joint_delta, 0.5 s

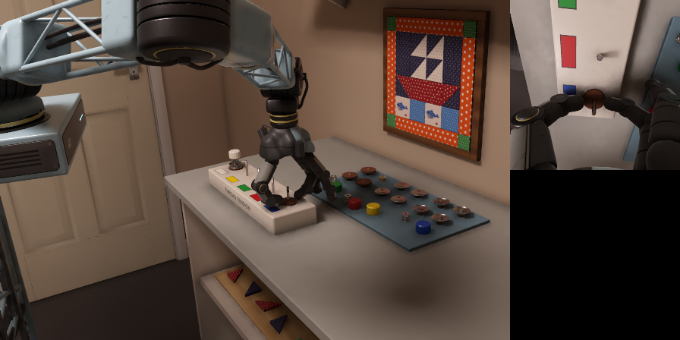R joints 52 79 71 121 -89 68 50, 602 17 52, 0 0 -100, 96 29 0, 31, tips 0 -30 158, 30 95 176, 0 24 160, -30 95 176. Torso joints 574. Base. Camera 351 -1066 541, 15 93 -35, 98 -19 -8

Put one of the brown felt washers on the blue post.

R500499501500501500500507t500496500i500512494m500505500r500512494 B500500500
